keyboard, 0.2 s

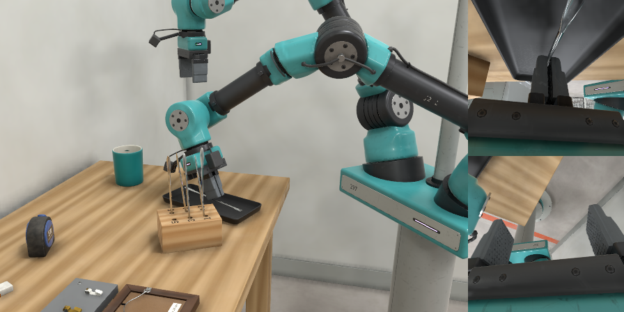R -111 181 1284, 0 100 0, -42 0 91, 94. L -45 425 1038, 35 91 -25, 62 -2 79, 3. Camera 464, 0 31 95, 100 0 0

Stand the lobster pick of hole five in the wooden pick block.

L> d14 r34 s9 i8 e3 j7 x3
